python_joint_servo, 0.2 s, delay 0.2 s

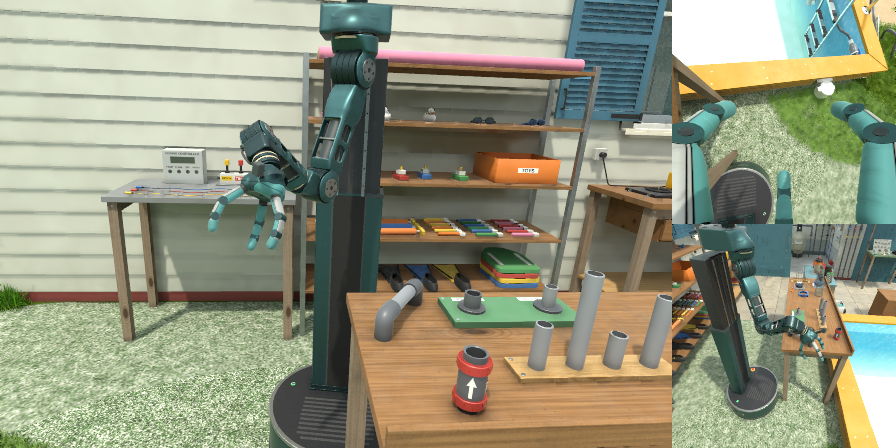R joints 32 18 112 46 -96 93, 538 -181 227, 51 -21 -83, -46 -88 -6, 122, tips 0 -70 153, 60 34 153, -60 34 153. Torso joints 804. Base. Camera 1332 65 502, -96 -7 -28, -9 100 4
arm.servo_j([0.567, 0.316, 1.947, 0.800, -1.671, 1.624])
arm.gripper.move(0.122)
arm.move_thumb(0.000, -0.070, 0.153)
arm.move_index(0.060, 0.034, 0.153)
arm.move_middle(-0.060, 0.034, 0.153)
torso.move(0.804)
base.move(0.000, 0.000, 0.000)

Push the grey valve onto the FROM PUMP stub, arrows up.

arm.servo_j([0.386, 0.260, 1.902, 0.849, -1.527, 1.644])
arm.gripper.move(0.096)
arm.move_thumb(0.000, -0.059, 0.153)
arm.move_index(0.045, 0.026, 0.153)
arm.move_middle(-0.045, 0.026, 0.153)
